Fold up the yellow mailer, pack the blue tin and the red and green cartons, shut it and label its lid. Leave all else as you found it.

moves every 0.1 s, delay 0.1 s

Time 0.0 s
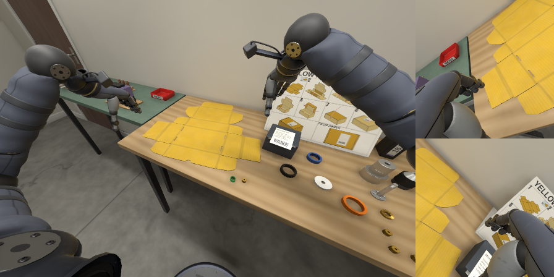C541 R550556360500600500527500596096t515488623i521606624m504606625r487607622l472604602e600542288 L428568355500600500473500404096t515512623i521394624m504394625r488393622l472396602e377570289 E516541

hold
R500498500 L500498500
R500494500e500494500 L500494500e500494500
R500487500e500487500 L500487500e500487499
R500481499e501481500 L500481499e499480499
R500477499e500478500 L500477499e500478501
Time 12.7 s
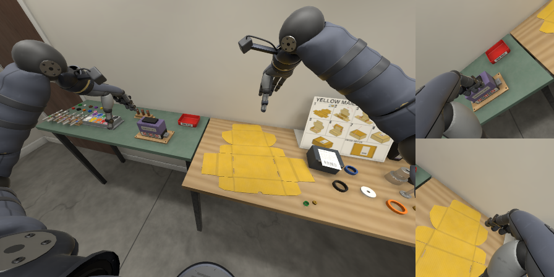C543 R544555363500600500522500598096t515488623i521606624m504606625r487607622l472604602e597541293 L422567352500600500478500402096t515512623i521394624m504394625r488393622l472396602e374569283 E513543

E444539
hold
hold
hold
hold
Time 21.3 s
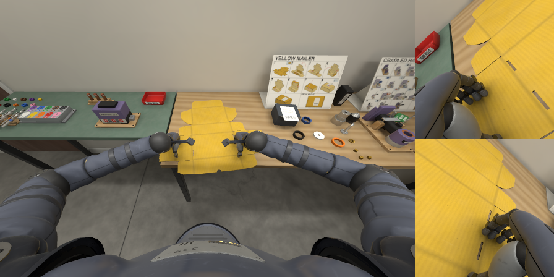C552 R537644346500600500497500600063t515508624i521586625m506586626r488587622l472588609e611592285 L461644345500600500505500400063t515492625i521415625m505412626r488413621l472412609e391595282 E500552

Lm499504500
Ri499500500m499497500 Lm499505500
hold
R501502499498501500500m498498500 L500503498m500505500l500499500
R501495499 L499495499m500505500
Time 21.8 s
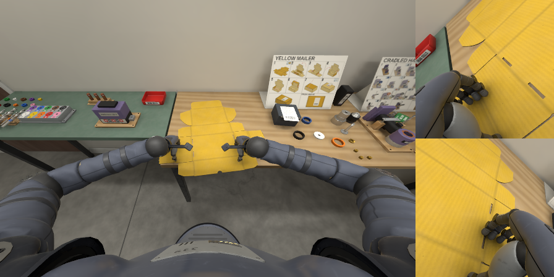C552 R537644341500600499499501600062t515508624i521585625m506585625r488587622l472588609e611593283 L461644342500600499500499400064t515492625i521415625m504412626r488413621l472412609e389595280 E500552

R502487501498500500500t500497500i500503500m498501501r500502500l500502500 L499487500497500500500t500503500i500497500m500503500r500497500l500498500
R506484508499499500500m499504500 L499485505498499500500m500498500l500498499e499491508
R510489513499498500500t500496500i500503500m500506500r500503500l501501500 L498490507498498500500t500503500i500497500m500495500l500498499
R513494517498498500500t500496500i500503500m501506500r500504500l500503499 L497494509498497500500t500504500i499496500m500493500r500497500l500496499
R513497518498498500500i500503500m501505500 L497496510r500497500l500495498
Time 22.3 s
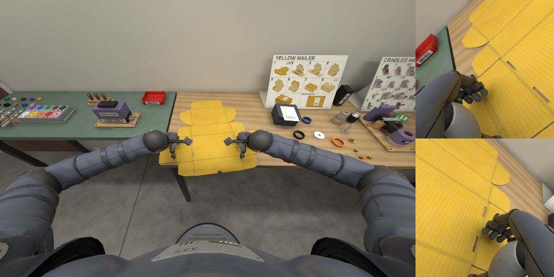C552 R539639344500600497499503600067t515506624i521588625m503587625r488588622l472590609e613590284 L461639343500600496502496400067t515495625i522412625m504414626r488411622l473412609e389592282 E500552

R513498519498497500500t500496500i500505500m500505500r500505500l500505498 L497498509499498500500t500505500i500495500m500494500r500496500l500493498
R513499518498497500500t500496500i500504500m500504500r500504500 L497498509498497500500t500504500r500496500l499494498
R514498519499498500500t500495500i500505500m500505500r500505500l500504498 L497498509498497500500t500505500i500495500m500495500r500495500l499493497
R514498519499498499500t500496500i500504500r500504500l500504498 L497498509499498500500t500504500i500496500m500496500r500496500
R514498518498497499500t500495500i500505500m500505500r500505500l499506498e501492504 L498499508499498499500t500504500i500496500m500495500r500495500l500496498
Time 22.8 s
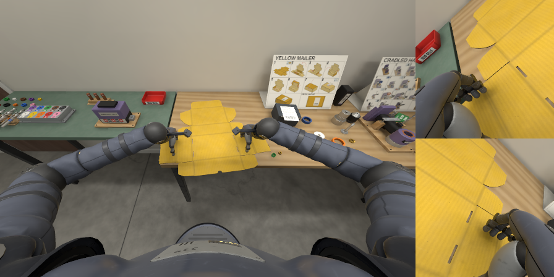C552 R546638354500600493494507600080t515499625i521594626m504594626r488595622l473594607e614586285 L459638348500600493506493400080t515501625i521406625m504406626r488405622l472404607e390591285 E500552

R513498518498497500500t500496500i500504500m500504500r500504500l499506497e501491505 L497499509498498499500t500504500i500496500m500496500r500496500l500495498
R514498518499498500500t500495500i500505500m500505500r500505500l499506497 L497498509498498500500t500504500i500496500m500496500r500496500l500495497
R513499518499498500500t500496500i500504500m500504500r500504500l500504498 L497498509499497500500t500504500i500496500m500496500r500496500l500495498
R513499519499498500500t500496499i500504499m500505500r500505500l500504498 L498499509499497500500t500504499i500497499m500496499r500496500l500496498
R513500518498498500500t500496499i500503499m500505500r500504500l500503498 L497501509498498500500t500504499i500497499m500495500r500495500l500498499
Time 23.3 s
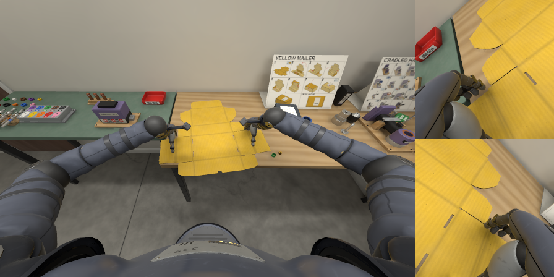C552 R554637363501600490489510599095t515492624i521603625m504601626r487602622l472601604e614582288 L458637352501600490510490401094t515507624i521398625m504399626r488399622l473400604e392591287 E500552

R511503514499498500500r500503500l500502499 L497504508498498500500t500504499i500498499r500496500l500498499
R508508510499498500500 L498509506499498500500
R504515504 L499515502
R501519500 L500518499
R500514498 L500512499
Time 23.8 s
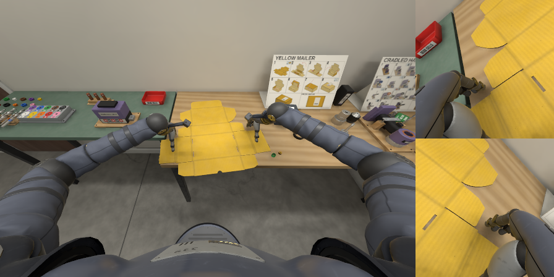C552 R558640370501599488486512598096t515488623i521605624m504606626r487607622l472604602e612583289 L456641356502599488514488402096t515512623i521399626m503394626r487393622l472396602e394592288 E500552

L500504500
hold
Lm501499500
R499502499 L500502499
R492502494 L501501496
R483501488499501500500 L502501494
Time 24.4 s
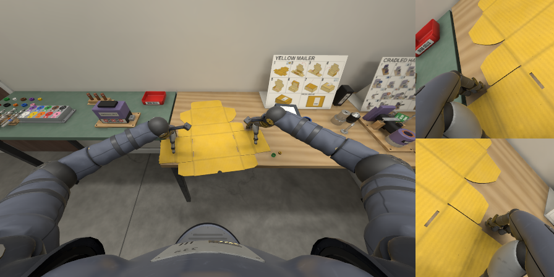C552 R558643370502599489486511598096t515488623i521605624m504606625r487606622l472604602e612584289 L456643356502599489514489402096t515512623i521399626m504394625r487393622l472396602e394593288 E500552

R478501484 L495501494
R478501483499502500500m501499500 L487501495499501500500
R483501480499503500500 L483501494499502500500
R489501475499503500500m501498500e505500494 L484501493499502500500m499502500
R496501472499504500500 L487501489499503500500
